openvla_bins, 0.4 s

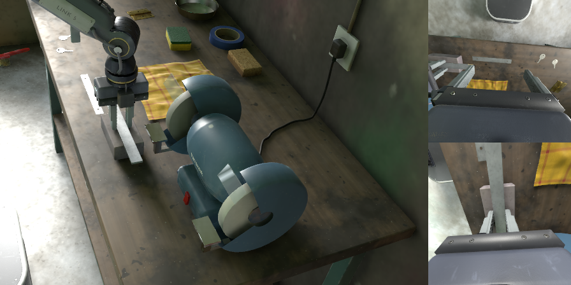R -216 -47 1139, -13 74 65, 91 -18 38, 24. L -346 -283 1173, -13 74 66, -40 -65 65, 110. Camera 1695, 13 -74 -66

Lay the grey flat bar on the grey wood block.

128 128 128 128 128 128 138 128 128 128 128 128 128 255
